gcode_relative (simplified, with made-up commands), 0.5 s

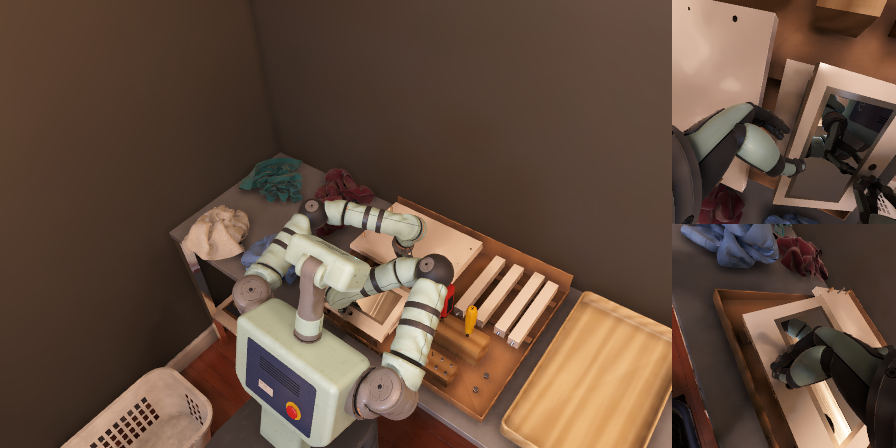R 345 121 64, -14 0 -99, 87 47 -12, 0, tips 11 35 104, 19 41 105, 4 41 103. L 502 71 115, -66 44 -60, -61 15 78, 42, tips 12 -12 105, 18 -66 105, 3 -67 105. Base. Camera -333 -604 1373, 50 52 -69, 65 -75 -9

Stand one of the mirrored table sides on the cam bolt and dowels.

T1 M100 (thumb) 0.3 -1.4 0.1
T1 M100 (middle) -0.9 0.7 0.0
T2 G91 G1 X-14.1 Y11.6 Z-19.1 A-0.2 B2.2 C0.0 S41.9
